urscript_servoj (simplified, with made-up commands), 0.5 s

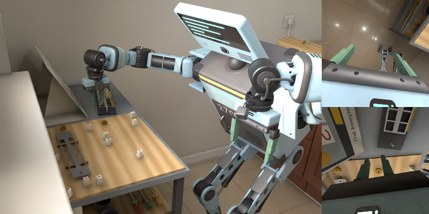R joints 121 67 -74 91 -91 102 -66, 531 -450 78, 1 0 -100, -100 1 -1, 31. L joints 16 127 39 113 128 -90 41, 420 323 229, 0 0 -100, 0 -100 0, 110. Torso joints 287. Base. Camera 1058 786 697, -52 -73 -43, -82 57 3
right: servoj([2.1034, 1.1610, -1.2869, 1.5876, -1.5952, 1.7814, -1.1441])
right: rq_move(183)
left: servoj([0.2850, 2.2160, 0.6801, 1.9643, 2.2354, -1.5686, 0.7164])
left: rq_move(0)
set_torso([0.287])
set_base([0.000, 0.000, 0.0000])

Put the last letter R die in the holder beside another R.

right: servoj([2.1239, 0.8218, -1.2976, 1.3421, -1.6550, 1.7814, -1.2901])
left: servoj([0.2855, 2.2157, 0.6802, 1.9652, 2.2358, -1.5679, 0.7170])
set_base([0.000, 0.000, -0.0001])
